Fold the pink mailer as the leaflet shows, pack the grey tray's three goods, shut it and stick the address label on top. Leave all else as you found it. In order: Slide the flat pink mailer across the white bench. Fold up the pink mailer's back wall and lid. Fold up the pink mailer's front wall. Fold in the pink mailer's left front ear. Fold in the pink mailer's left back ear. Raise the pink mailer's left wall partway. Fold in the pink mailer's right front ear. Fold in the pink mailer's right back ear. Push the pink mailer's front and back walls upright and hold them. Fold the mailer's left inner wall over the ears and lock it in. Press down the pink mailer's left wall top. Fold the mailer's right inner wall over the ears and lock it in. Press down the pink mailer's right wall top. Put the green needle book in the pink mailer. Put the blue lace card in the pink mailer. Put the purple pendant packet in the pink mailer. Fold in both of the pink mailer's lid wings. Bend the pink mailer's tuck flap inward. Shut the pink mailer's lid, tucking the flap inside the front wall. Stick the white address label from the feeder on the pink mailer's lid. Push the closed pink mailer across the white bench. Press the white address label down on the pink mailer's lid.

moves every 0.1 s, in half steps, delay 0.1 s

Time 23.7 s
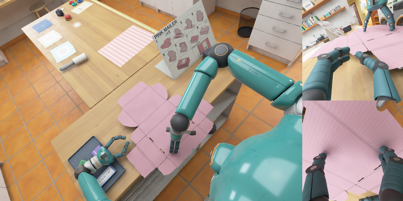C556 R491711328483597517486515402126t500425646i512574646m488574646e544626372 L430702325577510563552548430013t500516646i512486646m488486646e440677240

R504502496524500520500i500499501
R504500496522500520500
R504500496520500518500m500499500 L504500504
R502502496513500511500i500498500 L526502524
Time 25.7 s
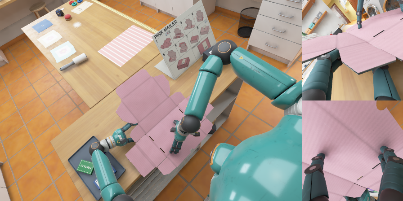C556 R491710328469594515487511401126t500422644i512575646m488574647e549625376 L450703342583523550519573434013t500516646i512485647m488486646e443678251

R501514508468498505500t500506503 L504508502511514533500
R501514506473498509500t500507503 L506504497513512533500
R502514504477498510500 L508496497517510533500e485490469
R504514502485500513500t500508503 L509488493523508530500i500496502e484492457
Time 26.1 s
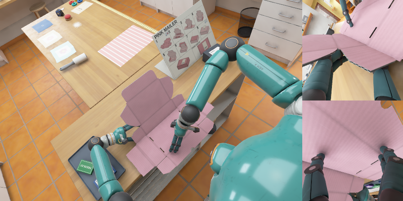C556 R491710329465594499488494401126t500422644i512574646m488574647e558628382 L450705341581538544495580441011t500516646i512489646m488486646e442675252

R504512500490500517500t500509504 L511486491525506528500i500494502
R504514498492500519500 L511486489527504528500
R504514498492500519500t500509504 L513486489527506528500i500495501
R502514498492500519500t500510504 L515488489527506528500i500495501
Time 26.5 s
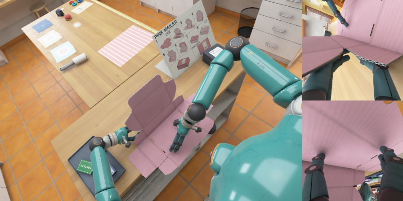C556 R491710329454589497488490401126t500422644i512574646m488574647e564632385 L452703340574547548475586456012t500516646i512487646m488486646e439675242

R502514498492500519500t500511504e531534513 L515490489527504526500i500495501
R502516498492500519500 L515494487527504526500i500495501
R502514498492498517500t500512504 L515496487527506526500i500495501
R502514498492498517500 L515496487529506525500
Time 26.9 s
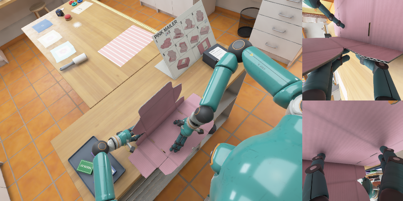C556 R492710329442582499488490401126t500422644i512574646m488574647e568638387 L454701337566551556456586474013t500516646i512486647m488486646e438676233

R500514498492498517500 L515498487529506525500
R500514496492498517500t500512504 L517500484527506528500
R499514494492498517500 L515502485525506528500e504504459
R499514494491498515500t500512504 L515504487525506528500i500498501e506504461
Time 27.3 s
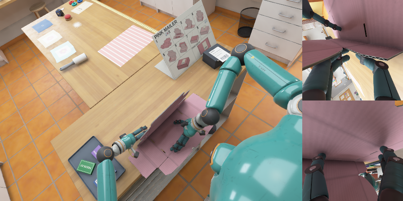C556 R492710330433574500489490401126t500424645i512574646m488574647e573645388 L457701334558551563439579493014t500516646i512484647m488486646e440678224

R499512494491498515500 L515506487523508526500e509506465
R499512494489498511500t500513505 L511506491518506520500
R499510494491498507500 L508506495i500500501
R497510494490498499500 L498502502493500495500i500501500
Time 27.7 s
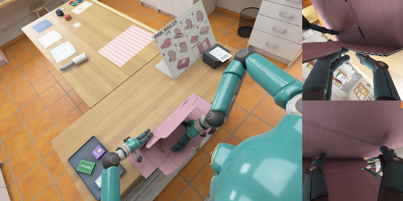C556 R492710330425567501490490401126t500424645i512574646m488574647e577651388 L459701332552550569426567507014t500516646i512483647m488486646e441679218

R495510494491496491500 L491500509482496480500
R495510494491496487500 L487498513475494472500
R495508494491498487500 L487498513473494472500i500501499
R497508494491498487500t500512504 L485498513475494472500i500501499
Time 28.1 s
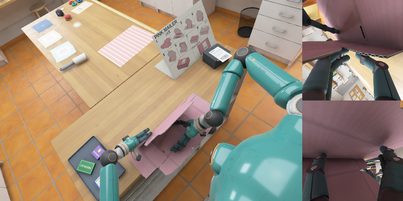C556 R492710330428570501490490401126t500425646i512574646m488574647e575649388 L458701333556551565434575499014t500516646i512484647m488486646e440678222

R497508494491496487500 L485500513475494472500i500501500
R498510496493496487500 L487502513473494474500
R498510496493498487500 L487502513474494476500
R498510496493498485500 L487504515473494474500
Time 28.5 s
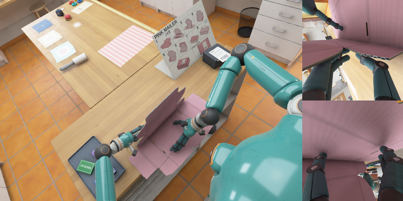C556 R492710330435576500489491401126t500426646i512574646m488574647e572643388 L455701336564551557450585481013t500516646i512486647m488486646e439677230

R497510494492496481500t500510503 L485506513473494472500
R497508494492498479500 L487508513475494474500
R497508494494498478500t500509503 L487508513475492474500e500490538
R497508494494498478500e475468488 L487508513473492474500
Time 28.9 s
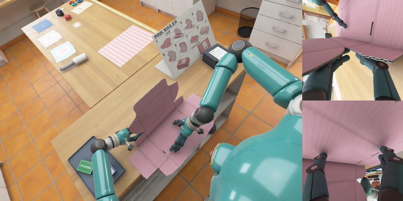C556 R491710330445583499489492401126t500427646i512574646m488574647e567637386 L453702339572548551468587463013t500516646i512486647m488486646e439676239

R498508496494498478500t500508502e475468488 L487510511473492474500i500499500
R498508498494498476500 L489512511475492474500
R498508498494498474500t500507502 L491516509475492474500
R498508498494498474500t500506502 L491512511476492476500
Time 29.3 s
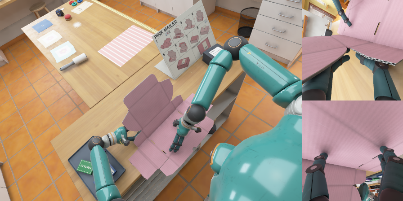C556 R491710329459591499489493401126t500428646i512574646m488574647e560629383 L451704341578542546488583445013t500516646i512485647m488486646e440674248

R498508496494500476500t500505502 L486514505478492480500
R500508496495500484500t500504502 L458506482499494494500
L432496458521498512500
Rt500504501 L426472443532500521500
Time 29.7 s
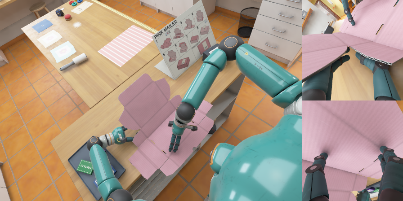C556 R490710329473596497488494401126t500427646i512574646m488574647e555626380 L446706341581537545501577436013t500516646i512485647m488486646e441674254

Rt500503501 L442450437532500521500e474484420
L461442427530498517500e479486400
Rt500503501 L482448417526500516500e488492389
Rt500502501 L514466414523500514500e501502379
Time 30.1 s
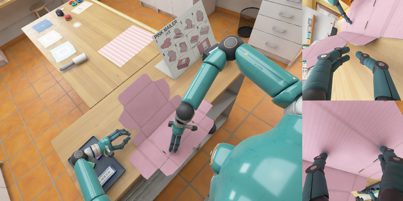C556 R490710329473596497489494401126t500427646i512574646m488574647e555626380 L433697328575537555490589455013t500516646i512485647m488486646e437671237

L539482422519500510500e511506382
L532490453513500505500e509502425
Rt500502500 L513496485e504502476
hold
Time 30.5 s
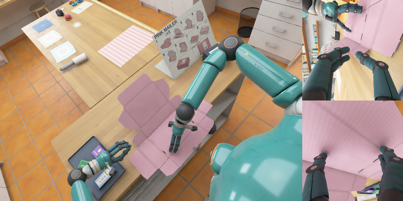C556 R490710329473596497489494401126t500426646i512574646m488574647e555626380 L438692312572535560482593467013t500516646i512485647m488486646e438671215

Rt500502500
Rt500501501 L500502500
hold
Rt500501501 L500502500
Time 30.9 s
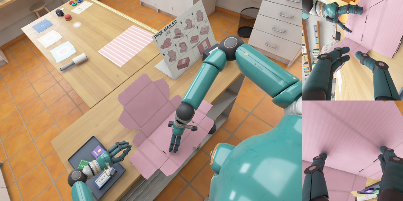C556 R490710329473596497489494401126t500426646i512574646m488574647e555626380 L438692312572535560482593467013t500516646i512485647m488486646e438671215

L498504500
Rt500501500
hold
hold
R504496504494506497500t500508500i500491500m500492500 L529500483511500507500
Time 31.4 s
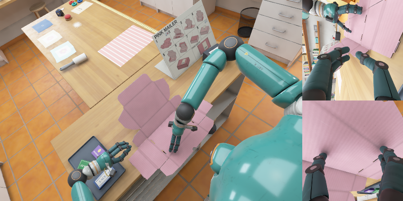C556 R490710329473596497489494401126t500426646i512574646m488574647e555626380 L438692312572535560482593467013t500516646i512485647m488486646e438672215

R503484508490510497500t500512500i500487500m500488500 L559500464521500514500
R501474510490512499500t500512500i500488500m500489500 L572500451526498516500
R501474510492512499500t500509500i500489500m500490500 L570498453526498516500e538504410
R499484512490514497500t500507500i500488500m500490500 L568500453526498516500
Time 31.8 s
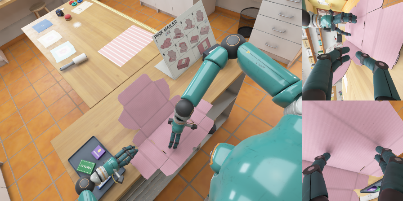C556 R491707330474596494483489402109t500436646i512562647m488563647e558625381 L448692306569533565475594479013t500516646i512485647m488486646e442674202

R499492512490516497500t500506500i500488500m500490500 L568502455526500516500
R499496512490516497500t500505500i500488500m500490500 L570502455526500516500
R499496514490516497500t500506500i500488500m500490500 L570500455526500516500
R499498514490516497500t500507500i500488500m500489500 L568502455526500516500e560512434
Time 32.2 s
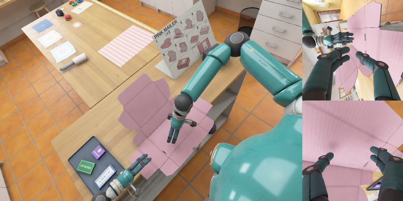C556 R491705333475596489472483406089t500444646i512549647m488552647e561624383 L462692296564528571463593496013t500516646i512485647m488486646e452675185

R499498512490516499500t500508500i500488500m500489500 L567506460526500516500e565516442
R499498512490516499500t500509500i500488500m500489500 L565510466526498516500e570524449
R501498514490516497500t500509500i500488500m500488500 L563514470528498515500e576532459
R501500514490516497500t500509500i500488500m500488500 L558524478526500516500
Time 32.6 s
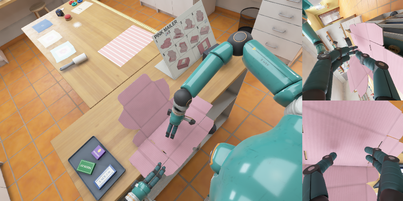C556 R490704335475596485461476411068t500452646i512535647m488539647e564625385 L476693288560522577452587513013t500516646i512485647m488486646e466679172

R499496514490516499500t500509500i500490500m500487500 L553530487526500516500
R501502512490514497500t500511500i500495500m500489500 L552538493526500516500
R499500512490514497500t500512500i500496500m500494500 L550538495526500516500
R499500512490516497500t500513500m500496500 L550538497524500516500
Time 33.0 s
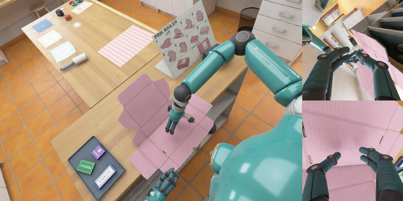C556 R491704338475595480451470418044t500463646i512523647m488526647e567627386 L488699284557513581442576528013t500516646i512485647m488486646e483688167

R499502514490516497500t500503499i500497499m500496499 L548540498524498518500
R499504514492516497500t500509497i500492498m500491497 L548544498526498518500
R499504512492516499500t500503499i500499499m500498499 L546546500526500516500
R501510510492512499500t500510498i500495499m500495499 L537550507521500514500e550528519
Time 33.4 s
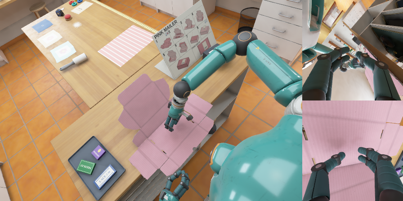C556 R490704341475594476441466427029t500473645i512520646m488520646e570628387 L498708284555505584433562540013t500516646i512485647m488486646e499696168

R501516508494508499500t500500501i500504501m500504501 L527554514517500510500
R501520506496506498500t500502500i500499500m500499500 L512556523511500507500
R500520504498504498500t500498501i500504501m500504501 L495552531507500505500
R500518502498502500500t500499501 L479538536
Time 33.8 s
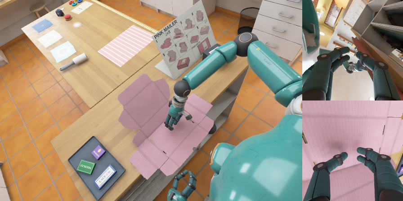C556 R490707343474593474435463433023t500479645i512519646m488519646e571631388 L504719287554498584428551548013t500516646i512485647m488486646e508702174

R500516500 L468522539
R500514500 L462508542
R500512500e494500499 L462500540
Rt500498501 L474500525
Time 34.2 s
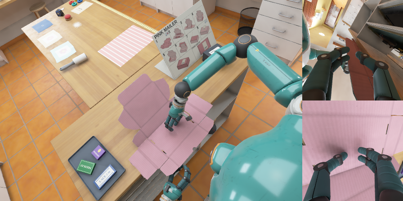C556 R491709343473593473435462434024t500479645i512521646m488521646e571633388 L498724295554497584427549549013t500516646i512485647m488486646e503708183

R498510498 L489500509
Rt500496502
Rt500495502
Rt500494502
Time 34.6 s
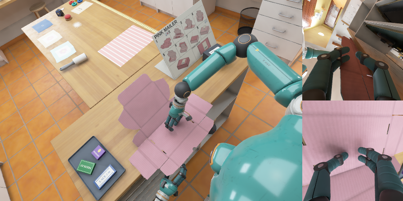C556 R491710343474593474435463434023t500481644i512521646m488521646e571632388 L495724298554497584427549548013t500516646i512485647m488486646e500709186

Rt500494503
Rt500493503 L498500500
Rt500493503
hold
Rt500492503
hold
Rt500491503
L500488500493500495500
Rt500491503 L502468496483498486500e481478472
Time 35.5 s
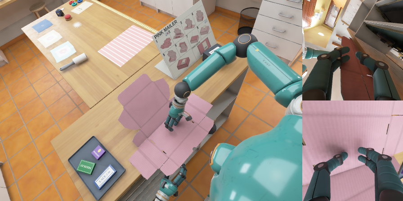C556 R491709343474593474435463434024t500479645i512521646m488521646e571632388 L494724298554497584427549548013t500516646i512485647m488486646e500709185

L503458494474496478500e472470462
Rt500491503 L502462496471496475500e469470469
Rt500490503 L500468500471496473500e466472475
L496468504471496475500m500496502e458472482
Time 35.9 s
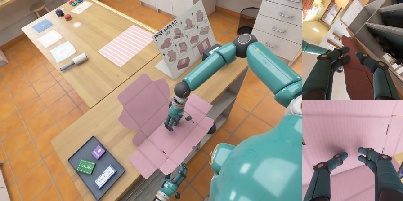C556 R490709343473593474435463434024t500479645i512521646m488521646e571632388 L495717297553504585435566537012t500516646i512485647m488489646e495704179

L497470506472496477500m500495502e450470485
Rt500489503 L493470509470496477500m500494502
L491472509470494477500m500493502
Rt500488503 L489474511468494479500m500493502
